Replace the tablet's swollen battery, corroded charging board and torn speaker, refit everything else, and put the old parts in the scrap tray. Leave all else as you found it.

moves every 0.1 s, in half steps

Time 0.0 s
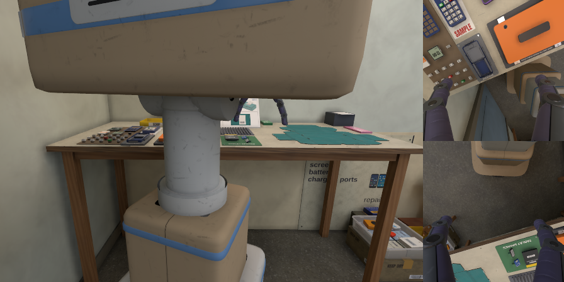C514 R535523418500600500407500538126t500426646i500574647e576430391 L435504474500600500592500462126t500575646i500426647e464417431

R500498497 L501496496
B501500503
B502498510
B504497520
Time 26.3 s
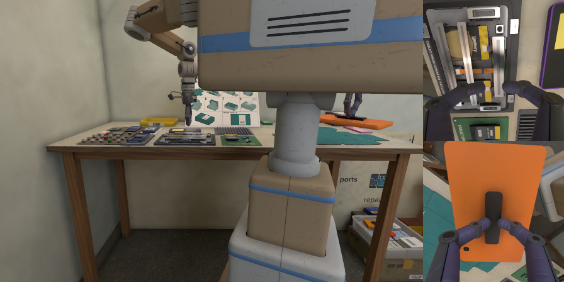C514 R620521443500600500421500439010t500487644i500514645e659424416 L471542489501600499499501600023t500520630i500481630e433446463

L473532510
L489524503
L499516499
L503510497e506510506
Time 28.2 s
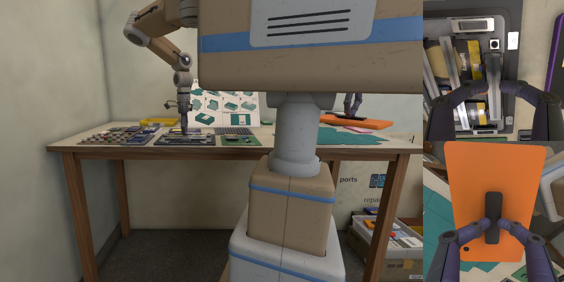C514 R620521443500600500421500439010t500487644i500514645e659424416 L468551491500600500499500600014t500516631i500485631e433449463

Lt500494497
Li500510495
hold
Lt500493496i500511494
hold
Lt500492495i500513493
hold
Lt500491495i500514492
Lt500490494i500515491
hold
Lt500489494i500517490
hold
Lt500488493i500518489
hold
Lt500487492i500520487
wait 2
Lt500486491i500522486
hold
Lt500485490i500523484
hold
Lt500484490i500524483
hold
L501496496t500483489i500526482
hold
Lt500482488i500527480
hold
L500494497t500481487i500528479
hold
L500492497t500481486i500529477
L500490497
L501488499t500480485i500530476
hold
L501486499
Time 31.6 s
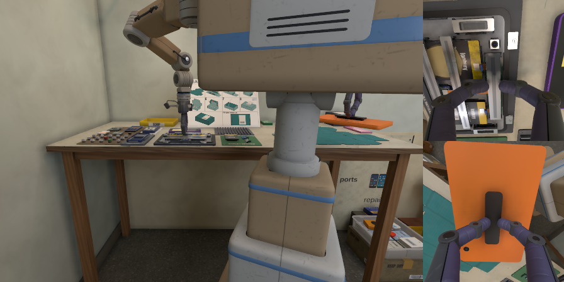C514 R620521443500600500421500439010t500487644i500514645e659424416 L468551491500600500499500600013t500516632i500486632e433449463

hold
L500488497
hold
L501496499
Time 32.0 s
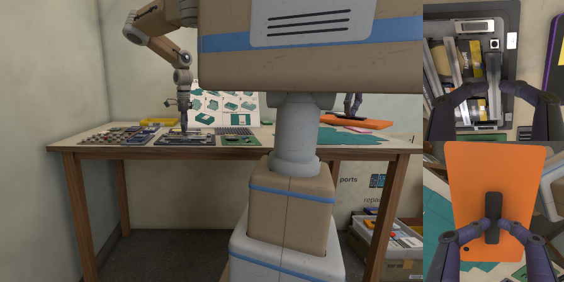C514 R620521443500600500421500439010t500487644i500514645e659424416 L467549491500600500499500600013t500516631i500486632e433449463

hold
hold
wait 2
L500492497t500481486i500528477
L500486497t500484488i500525481
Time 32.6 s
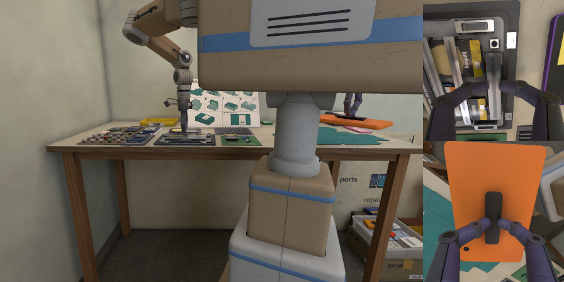C514 R620521443500600500421500439010t500487644i500514645e659424416 L468549491500600500499500600013t500516631i500486632e433449463

L500480497t500486490i500522483
L503480497t500487491i500520485
L513482502t500488492i500519487
L525484506i500518488
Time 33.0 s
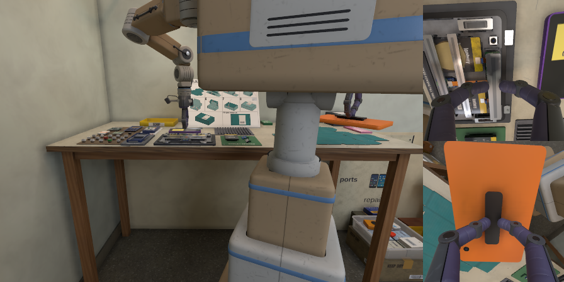C514 R620521443500600500421500439010t500487644i500514645e659424416 L468545491500600500499500600013t500516631i500486632e432448462

L551486515t500489493i500517489
L573488521i500516489
L587492526
L593494529t500490493i500515490
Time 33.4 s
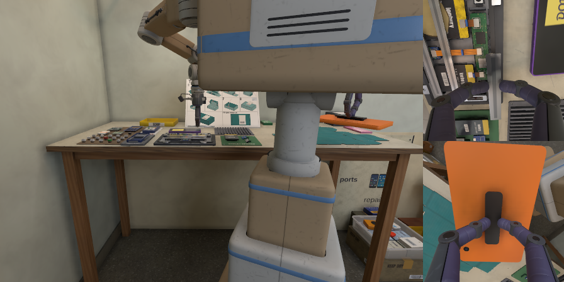C514 R620521443500600500421500439010t500487644i500514645e659424416 L485543497500600500499500600013t500516632i500486631e442447472

L596496529
L594498528
L594498528e593498543
L597500528
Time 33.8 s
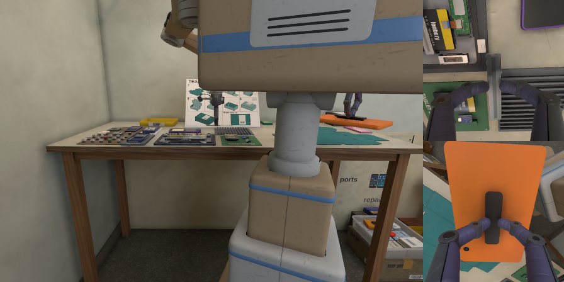C514 R620521443500600500421500439010t500487644i500514645e659424416 L505544504500600500499500600013t500516631i500486631e461447482

L589506528i500514491
L580516525
L556524515
L537528509
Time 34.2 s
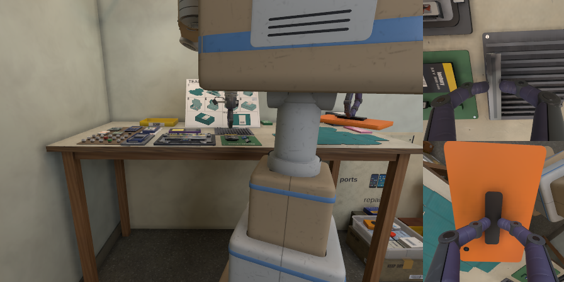C514 R620521443500600500421500439010t500487644i500514645e659424416 L521548508500600499499501600013t500516631i500486631e479450487

L514522503
L504516499
L500510497
L499506499
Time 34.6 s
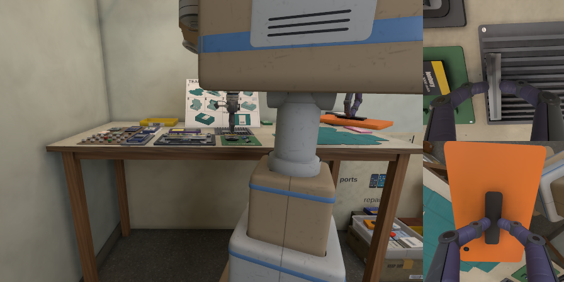C514 R620521443500600500421500439010t500487644i500514645e659424416 L522552509500600500499500600013t500516631i500486631e482453487

L499502499
hold
hold
Lt500492495i500511494
L500494497t500497498i500504498
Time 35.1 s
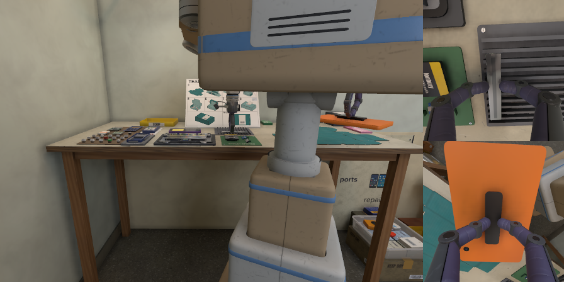C514 R620521443500600500421500439010t500487644i500514645e659424416 L522553509500600500499500600013t500516631i500486631e482454487

L500492497t500501500i500499500
L500490497t500503500i500497500
L500486497
L499480496t500501500
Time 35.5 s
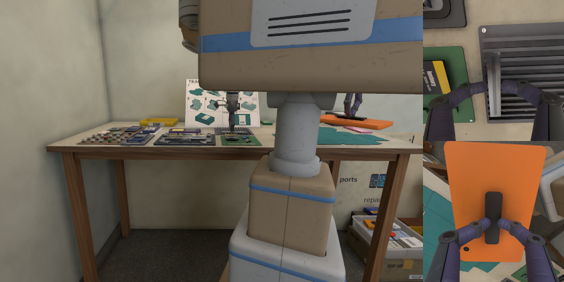C514 R620521443500600500421500439010t500487644i500514645e659424416 L522551509500600500499500600018t500519631i500484631e481453487

L492472491t500499499
L479466484i500500499
L458468471
L440474461
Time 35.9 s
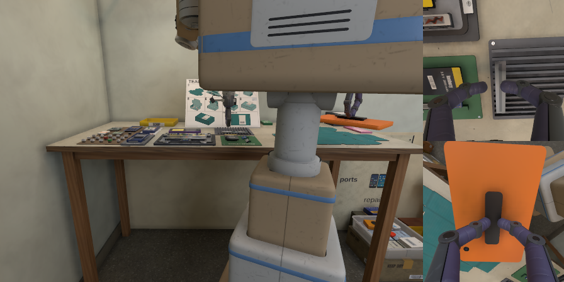C514 R620521443500600500421500439010t500487644i500514645e659424416 L515545505500600500499500600017t500518630i500484631e474449486

L427482454
L423490453
L424496451
L423498450
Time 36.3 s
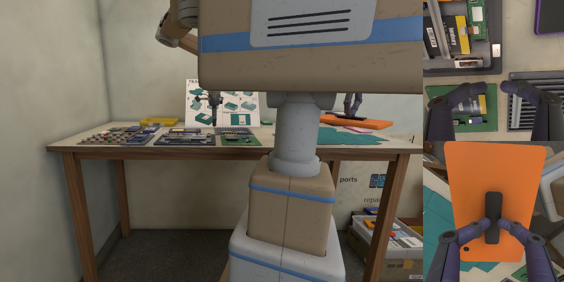C514 R620521443500600500421500439010t500487644i500514645e659424416 L499543495501600501499499600017t500518630i500484631e456448480

L421496448e427494460
L421496448
L424498451
L423500453
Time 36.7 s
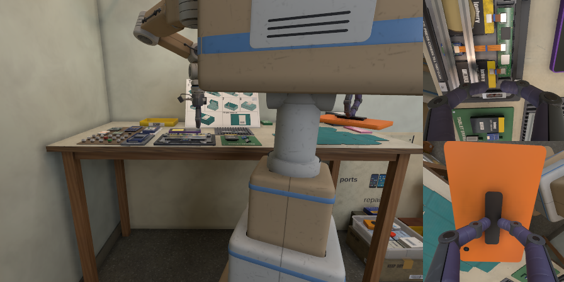C514 R620521443500600500421500439010t500487644i500514645e659424416 L484543486501600500499500600017t500518630i500484631e439448469

L427504454
L435510457
L454514467
L472516480
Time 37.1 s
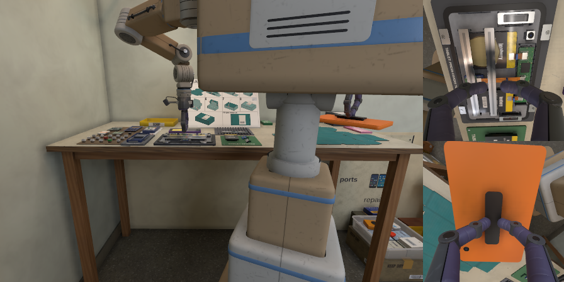C514 R620521443500600500421500439010t500487644i500514645e659424416 L469546477501600500499500600017t500518630i500484631e428449457

L487514490
L496514496
L500512497
L501508499
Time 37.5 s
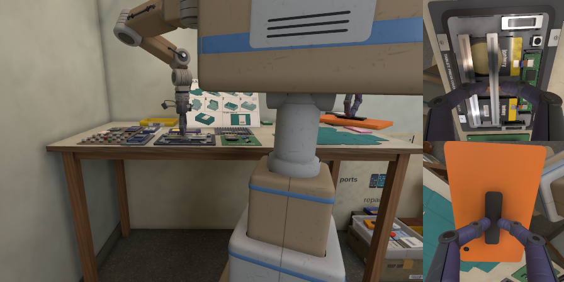C514 R620521443500600500421500439010t500487644i500514645e659424416 L468550477500600500499500600017t500518630i500484631e428450456

L501506499
L501504499
hold
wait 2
Lt500495500i500505500
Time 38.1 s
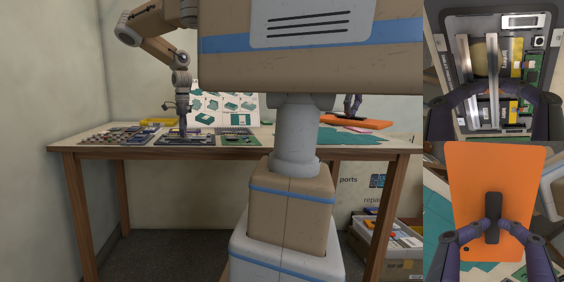C514 R620521443500600500421500439010t500487644i500514645e659424416 L468551477500600500499500600017t500518630i500484631e428451457

hold
Lt500496500i500505500
Lt500496500i500505500
Lt500501500i500501500
Lt500494495i500511493
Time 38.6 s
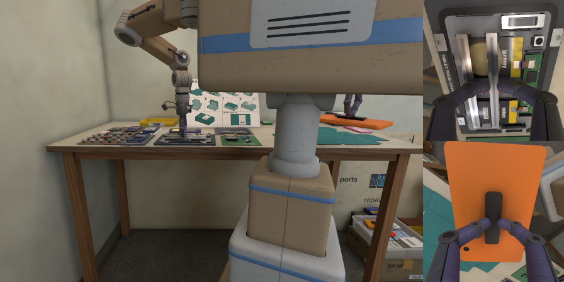C514 R620521443500600500421500439010t500487644i500514645e659424416 L468551477500600500499500600008t500513631i500488631e428451457

Lt500487490i500521484
Lt500482487i500527478
hold
Lt500481486i500529477
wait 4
L500496497
L500494497
L500492497
hold
L500490497
L500488497
L501488499
L501486499
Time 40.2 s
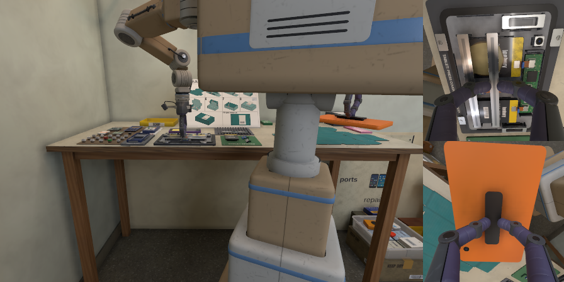C514 R620521443500600500421500439010t500487644i500514645e659424416 L468550477500600500499500600007t500513631i500489632e428451457

hold
L500490497
hold
hold
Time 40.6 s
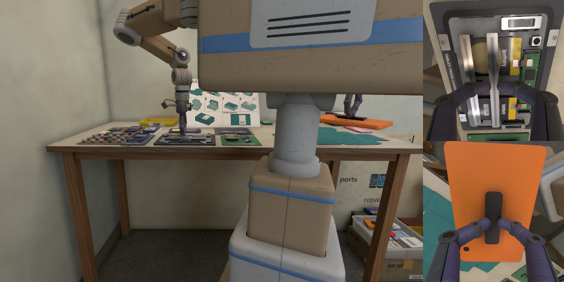C514 R620521443500600500421500439010t500487644i500514645e659424416 L468549477500600500499500600007t500513631i500489632e427450456

hold
hold
hold
L501490499t500482486i500527477
L501486499t500485488i500523481
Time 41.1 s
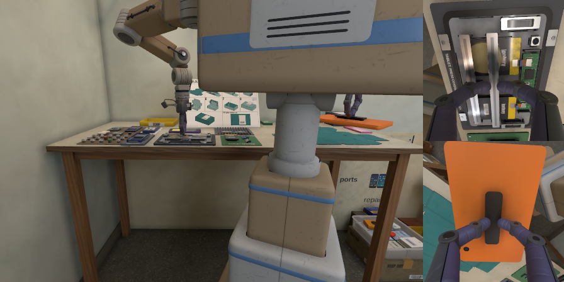C514 R620521443500600500421500439010t500487644i500514645e659424416 L468548477500600500499500600007t500513631i500489632e427450456

L500482497t500487490i500521484
L503480497t500488491i500519486
L511480506t500489492i500517488
L522484514t500490493i500516489
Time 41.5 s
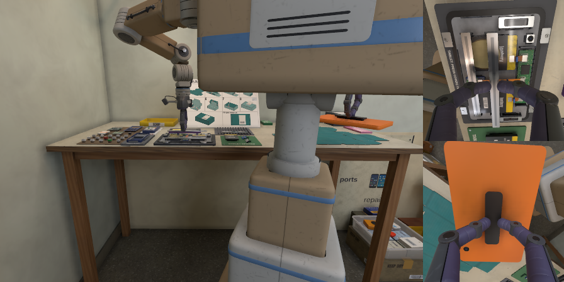C514 R620521443500600500421500439010t500487644i500514645e659424416 L469545478500600500499500600007t500513631i500489632e427449456

L544486530i500515489
L560488544t500491494i500515490e559488568
L573492554i500514490
L579494557
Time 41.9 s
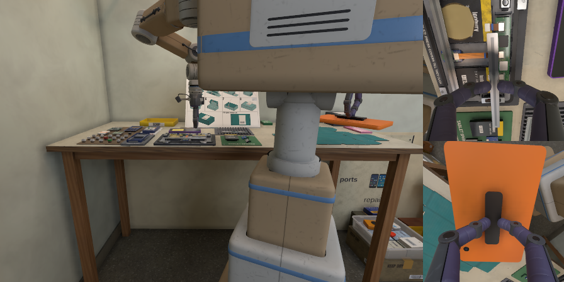C514 R620521443500600500421500439010t500487644i500514645e659424416 L483543488500600500499500600008t500513631i500489632e438447468

L577496556
L579496557
L580496559
L581496560i500513491
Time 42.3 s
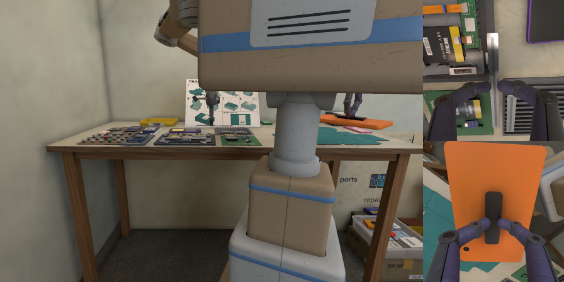C514 R620521443500600500421500439010t500487644i500514645e659424416 L500543501500600499499501600008t500513631i500489632e455447480

L580498559
L579500557e597504531
L576506555e599508524
L567514549e596512515
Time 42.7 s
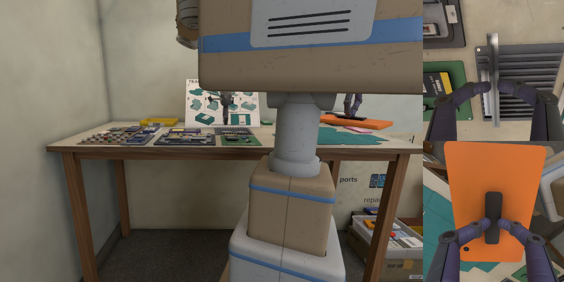C514 R620521443500600500421500439010t500487644i500514645e659424416 L515544513500600499499501600008t500513631i500489631e475448486

L548524534e578520508
L529526522e552526502
L513524507
L504516501
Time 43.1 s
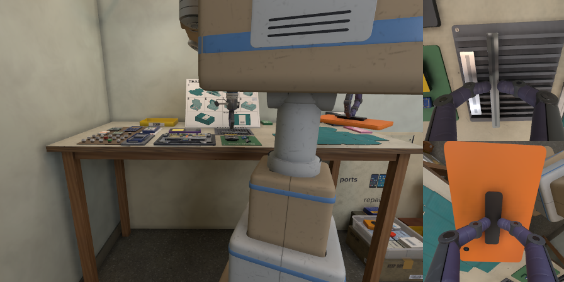C514 R620521443500600500421500439010t500487644i500514645e659424416 L522550518500600499499501600008t500513631i500489631e487453487

L497510497
L497506497
hold
L500498497
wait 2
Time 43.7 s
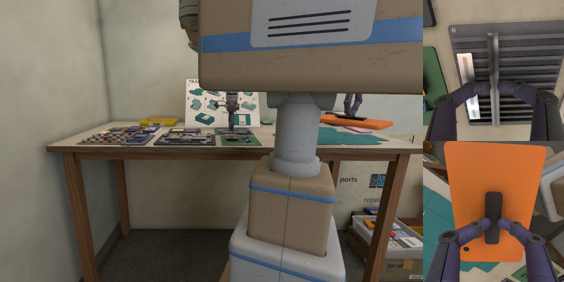C514 R620521443500600500421500439010t500487644i500514645e659424416 L522552519500600500499500600008t500513631i500489631e487454487

Lt500493496i500510494
L500494497t500498498i500504498
L500492497t500501500i500499500
L499490496t500503500i500497500
L499486496t500506500i500494500
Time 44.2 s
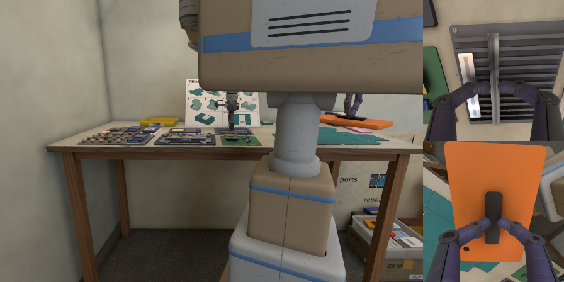C514 R620521443500600500421500439010t500487644i500514645e659424416 L522551518500600500499500600011t500515631i500488631e487454487

L499480496t500504500
L492472489t500501499
L480468480i500499499
L465470464
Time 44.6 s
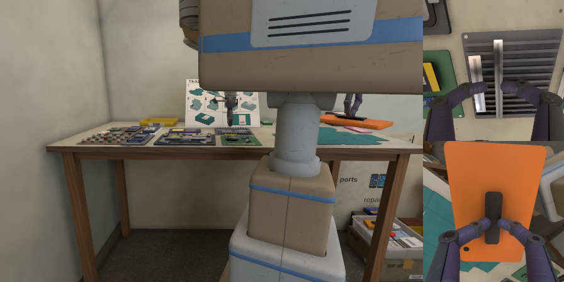C514 R620521443500600500421500439010t500487644i500514645e659424416 L520547517500600500499500600018t500518630i500484631e482450487

L450474449t500499500
L437482439
L433490434
L433496434
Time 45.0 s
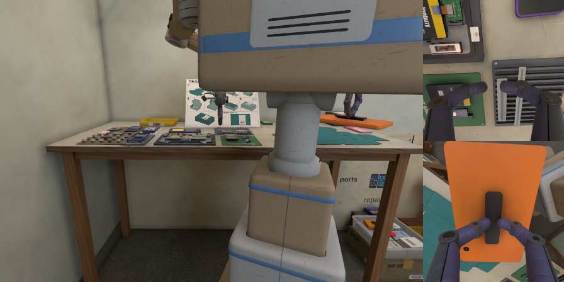C514 R620521443500600500421500439010t500487644i500514645e659424416 L506543503500600501499499600017t500517630i500484630e465448484

L431498433e427494471
L434498433
L434496433
L431496433
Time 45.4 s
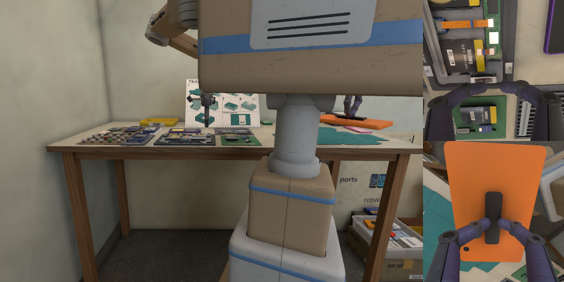C514 R620521443500600500421500439010t500487644i500514645e659424416 L491543489501600501499499600017t500517630i500484630e448447476

L434498436
L434498433
L434500433
L437504436
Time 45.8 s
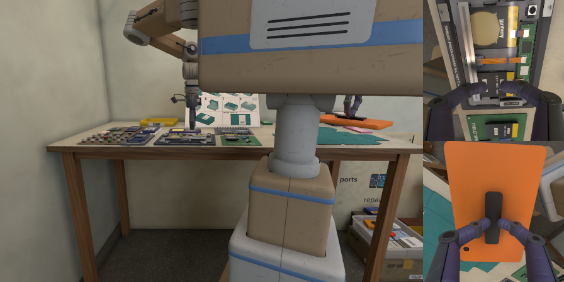C514 R620521443500600500421500439010t500487644i500514645e659424416 L476544475501600500499500600017t500517630i500484630e433449463

L443510441
L459514459
L475516474
L489516489
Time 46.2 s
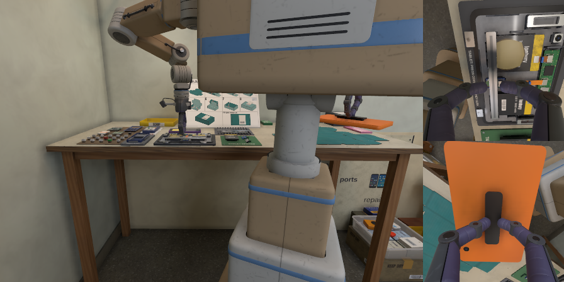C514 R620521443500600500421500439010t500487644i500514645e659425416 L468547468500600500499500600017t500517630i500484630e425451452

L497514494e506496509
L500512497
L501508499
L500506497
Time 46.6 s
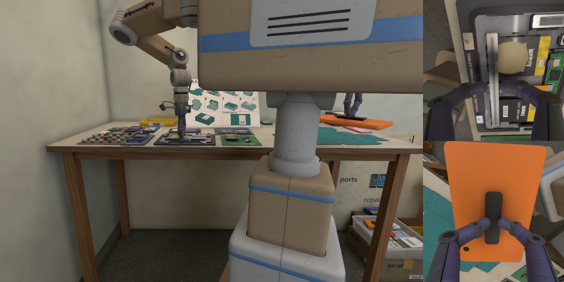C514 R620521443500600500421500439010t500487644i500514645e659424416 L468550468500600500499500600017t500517630i500484630e426450453

L501504499
hold
hold
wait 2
Lt500495500i500505500
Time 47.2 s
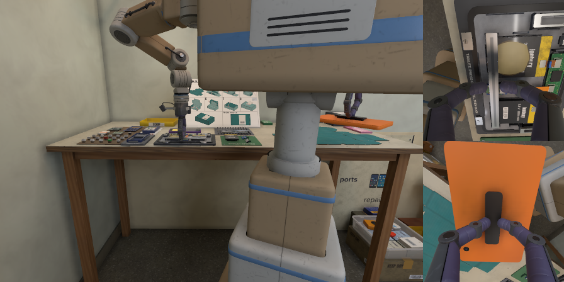C514 R620521443500600500421500439010t500487644i500514645e659424416 L468551468500600500499500600016t500517630i500484630e426450453

hold
Lt500496500i500505500
Lt500497500i500505500
Lt500501499i500501499
Lt500494495i500511493
